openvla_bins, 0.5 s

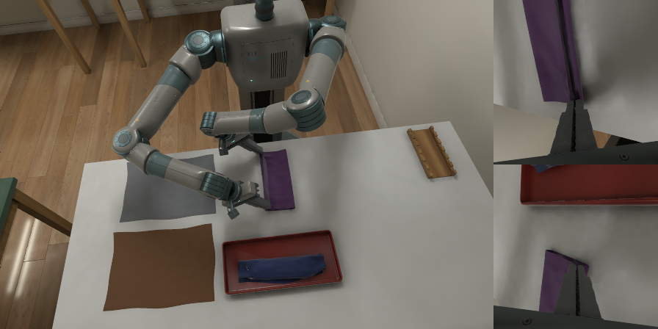R 70 148 1119, 65 33 68, -75 38 54, 2. L 48 -57 1242, 65 32 68, -75 38 54, 2. Base. Camera 1934, -6 -51 -86

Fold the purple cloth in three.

128 128 126 128 128 128 19 128 128 127 128 128 128 21 128 128 128
